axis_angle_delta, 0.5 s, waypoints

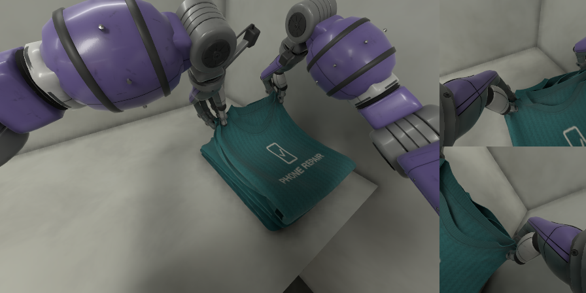R 643 -327 153, -5 -38 -92, 92 35 -20, 2, tips 17 37 125, 20 56 127, 3 53 126, -13 47 122. L 568 -125 152, -5 -38 -92, -92 -34 19, 1, tips 14 -41 125, 21 -55 127, 4 -58 126, -12 -51 120. Base. Head -15 40. Camera 203 -22 382, 74 -20 -64, -26 -97 0

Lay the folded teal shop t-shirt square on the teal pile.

right position: 2.6 0.9 -4.0; rotation: -0.38 0.92 -0.02 5.1; gripper: 0.0; thumb: 0.3 3.3 -1.6; index: -0.1 -2.3 -1.0; middle: 0.2 -1.2 -0.6; ring: 0.0 0.0 0.0
left position: 2.6 0.9 -3.9; rotation: -0.35 0.93 0.06 5.4; gripper: 0.0; thumb: 0.6 -3.4 -1.7; index: -0.1 2.2 -1.0; middle: 0.1 1.1 -0.5; ring: 0.0 0.1 0.0
base: 0.0 0.0 0.0
head: 0.1 0.0
